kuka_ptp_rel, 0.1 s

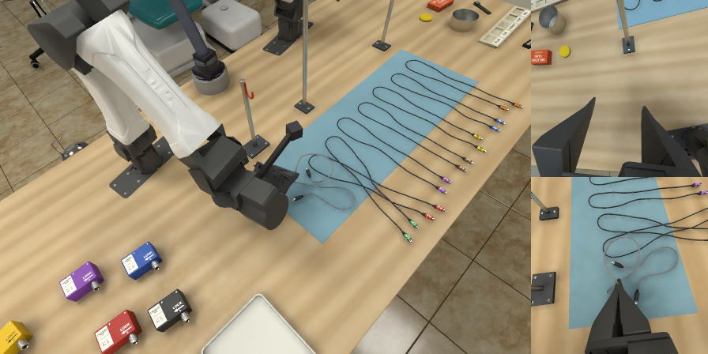R joints 1 14 124 31 53 100, 393 -159 42, 15 60 -78, 99 -13 9, 0. L joints -86 -31 138 67 61 65, 186 430 112, 49 5 -87, -43 -86 -29, 75. Camera 596 -446 568, -40 39 -83, 80 60 -10

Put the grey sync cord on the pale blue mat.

R: PTP_REL {A1 0.00, A2 0.00, A3 0.00, A4 -0.21, A5 0.02, A6 0.00}
